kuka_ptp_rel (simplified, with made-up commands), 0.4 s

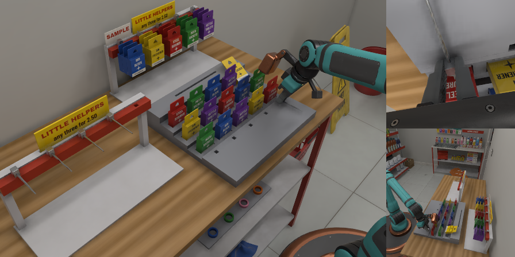R joints 48 -12 123 12 51 -34, 440 -363 46, 33 -13 -93, 34 94 0, 13. Camera 313 716 854, 28 -68 -68, -91 -40 2

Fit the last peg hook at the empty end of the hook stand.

PTP_REL {A1 -0.36, A2 -1.39, A3 -3.54, A4 -0.88, A5 4.76, A6 1.66}
GRIP(0.0)
